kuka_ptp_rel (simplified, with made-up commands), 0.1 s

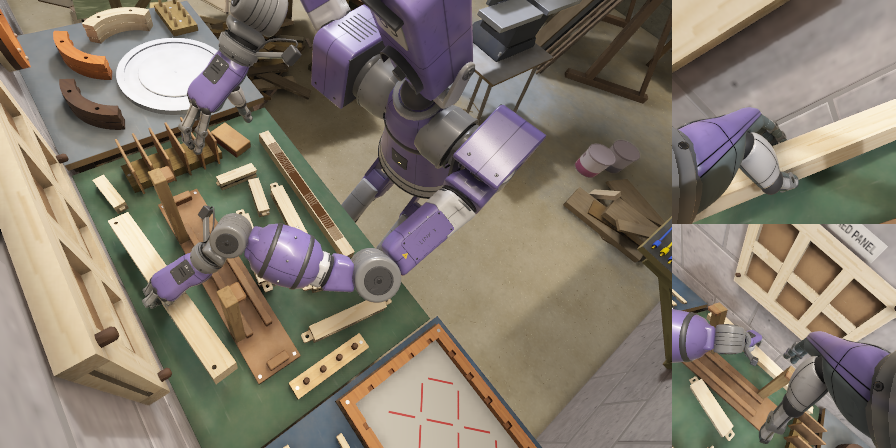R joints 24 134 33 127 107 -58 60, 427 -191 385, 0 0 -100, 100 0 0, 96, tips 15 -12 123, 23 106 124, 6 106 125, -10 41 66. L joints 89 1 -63 71 17 -67 60, 656 -112 111, 19 -16 -97, -98 8 -20, 41, tips 14 -18 124, 23 -75 125, 6 -74 125, -10 -43 56. Torso joints 399. Base. Camera 689 253 927, -45 -26 -85, -70 70 15

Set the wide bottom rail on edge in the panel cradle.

L: GRIP(26.1)
